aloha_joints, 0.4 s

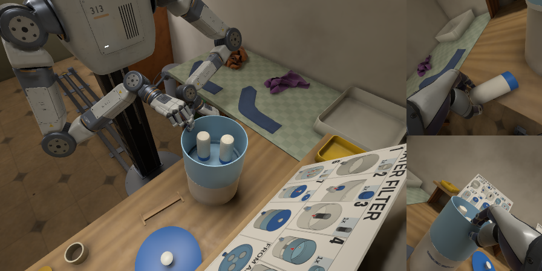R joints 9 18 -66 130 -44 -76 55, 408 20 267, 56 10 -82, 81 15 57, 0, tips 15 38 124, 24 54 125, 6 53 125, -10 40 58, -21 40 53. L joints 26 46 -90 119 -3 -97 137, 319 216 41, 7 -6 -100, -64 -77 0, 26, tips 15 -18 125, 15 -74 126, 6 -43 72, -10 -40 63, -21 -39 57. Torso joints 864. Base. Camera 803 -268 781, -49 44 -75, 68 73 -2
[0.446, 0.804, -1.572, 2.068, -0.053, -1.693, 2.385, 0.27, 0.015, -0.018, 0.125, 0.015, -0.074, 0.126, 0.006, -0.043, 0.072, -0.010, -0.040, 0.063, -0.021, -0.039, 0.057, 0.157, 0.308, -1.145, 2.276, -0.764, -1.335, 0.966, 0.00, 0.015, 0.038, 0.124, 0.024, 0.054, 0.125, 0.006, 0.053, 0.125, -0.010, 0.040, 0.058, -0.021, 0.040, 0.053, 0.864, 0.000, 0.000, 0.000]

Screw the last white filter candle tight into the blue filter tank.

[0.543, 0.864, -1.518, 2.204, 0.059, -1.777, 2.310, 0.12, 0.015, -0.025, 0.124, 0.016, -0.066, 0.125, 0.006, -0.043, 0.067, -0.010, -0.040, 0.059, -0.021, -0.040, 0.054, 0.156, 0.309, -1.148, 2.278, -0.771, -1.334, 0.967, 0.00, 0.017, 0.056, 0.117, 0.022, 0.045, 0.122, 0.006, 0.045, 0.121, -0.011, 0.042, 0.057, -0.021, 0.042, 0.051, 0.864, 0.000, 0.000, 0.000]
